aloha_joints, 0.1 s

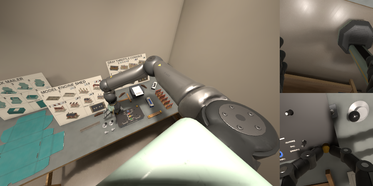R joints 84 20 -111 84 -67 -5 86, 536 -105 57, 1 -2 -100, 36 93 -1, 8, tips 0 -14 144, 23 100 132, 0 12 146, -23 101 131. L joints 13 146 -26 128 -48 38 -147, 317 484 383, 0 0 -100, 0 -100 0, 126, tips 0 76 145, 23 -74 147, 0 -74 147, -23 -74 147. Torso joints 865. Base. Head -34 49. Camera 119 -42 739, 54 -37 -75, -57 -82 0
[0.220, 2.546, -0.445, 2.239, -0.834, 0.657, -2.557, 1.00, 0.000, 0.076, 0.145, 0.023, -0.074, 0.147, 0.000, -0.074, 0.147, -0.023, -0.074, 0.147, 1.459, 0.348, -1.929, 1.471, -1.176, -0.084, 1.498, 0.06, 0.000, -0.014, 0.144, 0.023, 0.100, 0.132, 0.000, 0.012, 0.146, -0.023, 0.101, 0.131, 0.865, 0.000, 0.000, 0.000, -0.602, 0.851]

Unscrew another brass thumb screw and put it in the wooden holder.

[0.224, 2.551, -0.443, 2.239, -0.836, 0.663, -2.558, 1.00, 0.000, 0.076, 0.145, 0.023, -0.074, 0.147, 0.000, -0.074, 0.147, -0.023, -0.074, 0.147, 1.511, 0.333, -2.006, 1.488, -1.124, -0.033, 1.044, 0.00, 0.000, -0.004, 0.140, 0.023, 0.093, 0.137, 0.000, -0.006, 0.138, -0.023, 0.093, 0.137, 0.863, 0.000, 0.000, -0.001, -0.602, 0.851]
